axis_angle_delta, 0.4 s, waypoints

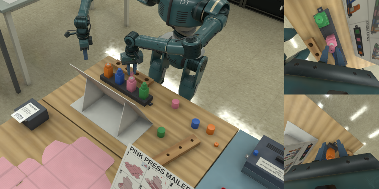R 498 -299 1012, 0 2 -100, -64 -77 -1, 33. L 428 -21 1003, 1 1 -100, 82 -58 0, 20. Base. Camera 1377 774 2050, -57 -43 -70, -63 77 4

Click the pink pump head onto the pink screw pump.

right position: 0.0 0.0 0.0; rotation: -0.08 -0.07 0.99 0.4; gripper: 3.2
left position: 0.0 0.0 -1.3; rotation: -0.37 0.92 -0.13 0.5; gripper: 0.0
base: 0.0 0.0 0.0
